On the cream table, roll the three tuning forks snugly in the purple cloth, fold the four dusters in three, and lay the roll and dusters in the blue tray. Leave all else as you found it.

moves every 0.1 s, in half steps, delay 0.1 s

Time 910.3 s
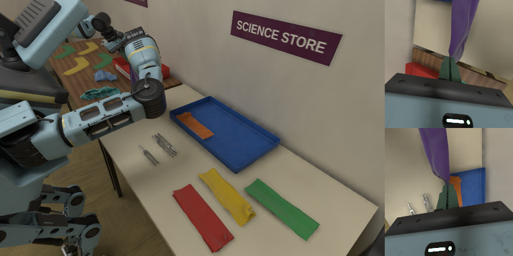C538 R457612486518589543568457559002e467587392 L417612534545589512431543441002e316579531

R507546506504500494500e507520491 L507546506503500497500
R503554503505500496500e508522488 L503554503503500497500
R499552498502500499500 L497552499
R493546492498500501500 L491546493
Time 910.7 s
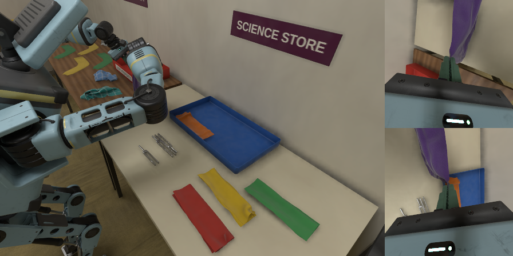C538 R459622488521586546567453558002e468592391 L418622535548587514433546442002e315583532

R483542483 L480542482501500502500
R474538476497502499500 L474538476501498504500e481502501
R466536468496502500500 L469536469500498504500
R465536464 L463534465
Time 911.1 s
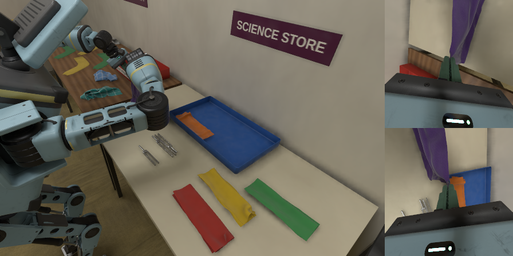C538 R454631484522587544567454558002e469596389 L414631531546587515432545442002e311585532

R463534465496500501500 L463534465499500503500
R463536465 L463536465500500504500
R466534468496502501500e506508487 L466534468
R470534471 L467536470500500504500
